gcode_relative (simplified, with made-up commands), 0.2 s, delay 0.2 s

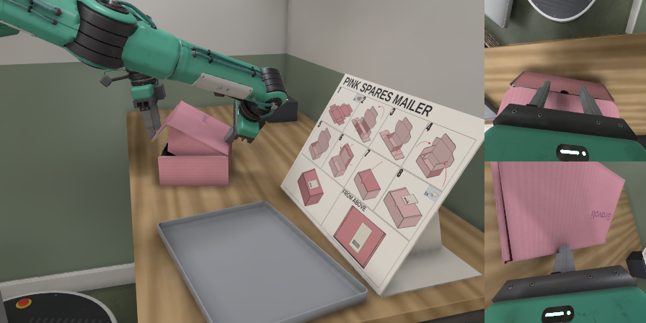R 619 109 91, -46 52 -72, -3 80 60, 0. L 422 134 106, 14 0 -99, -3 100 0, 60. Base. Camera 697 -945 436, -4 93 -36, 100 4 0

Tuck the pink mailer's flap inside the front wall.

T2 G91 G1 X18.0 Y0.9 Z-8.9 A0.3 B-7.9 C0.0 S59.9
